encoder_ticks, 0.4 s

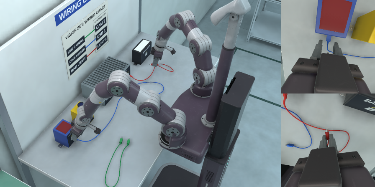R joints 30 27 28 91 17 29 -70, 441 -374 899, 15 8 -99, 43 -90 -1, 11. L joints 21 46 -6 109 27 14 -46, 515 340 903, 32 1 -95, 1 -100 0, 38. Torso joints 701. Base. Camera -277 1141 2312, 33 -62 -71, -87 -49 2
2393,2359,2365,3087,2243,2382,1248,11,2291,2576,1979,3293,2356,2208,1520,38,701,0,0,2048

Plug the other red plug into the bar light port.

2362,2492,2301,2964,2162,2387,1629,0,2292,2575,1979,3294,2357,2208,1519,38,701,0,0,2048
